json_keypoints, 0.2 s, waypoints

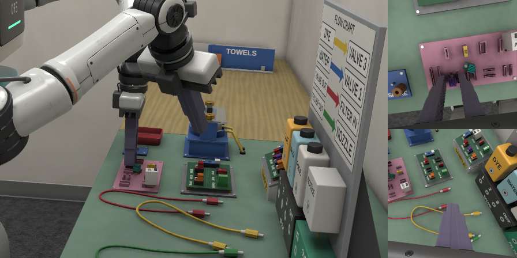R 517 -193 1065, 33 47 -82, 83 -56 1, 0. L 386 102 880, 0 0 -100, -7 -100 0, 25. Base. Camera 430 -1187 1380, 7 95 -31, 100 -5 7
{"right": {"points": [478.0, -249.2, 1163.0, 508.8, -187.0, 1064.6, 525.3, -198.2, 1064.7]}, "left": {"points": [386.6, 101.3, 999.7, 384.5, 79.1, 879.7, 387.7, 124.3, 879.8]}, "base": [0.0, 0.0, 0.000]}

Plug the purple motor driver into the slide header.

{"right": {"points": [478.0, -249.2, 1162.9, 508.7, -187.0, 1064.5, 525.4, -198.3, 1064.7]}, "left": {"points": [386.3, 101.2, 999.8, 385.2, 91.4, 879.8, 386.6, 111.7, 879.8]}}
